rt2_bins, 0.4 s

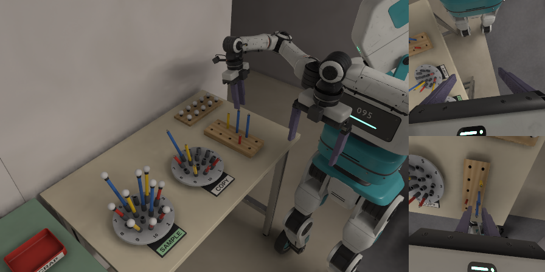R 192 -476 192, -3 21 -98, -98 -18 0, 30. L 371 -29 356, 0 0 -100, 0 100 0, 128. Base. Camera 1049 285 988, -50 -57 -65, -75 66 0

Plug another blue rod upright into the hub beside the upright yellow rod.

0 126 126 126 128 128 128 196 128 128 128 128 128 128 0 128 128 128
